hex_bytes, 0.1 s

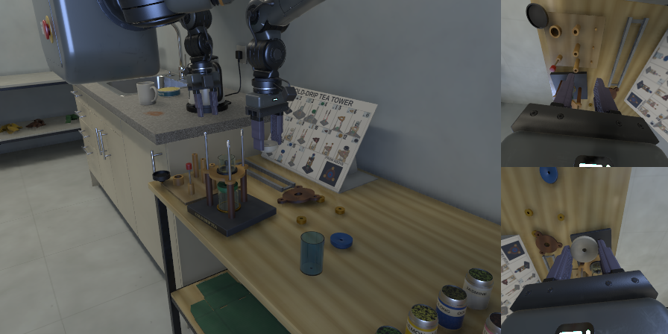R 35 303 898, 1 100 0, -75 0 -67, 48. L -145 306 1218, 8 99 -15, 88 0 47, 38. Base. Camera 1312, -1 38 93, 100 2 0

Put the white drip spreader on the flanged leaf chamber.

6EB83078B80080080086C800800800800800800981800800800
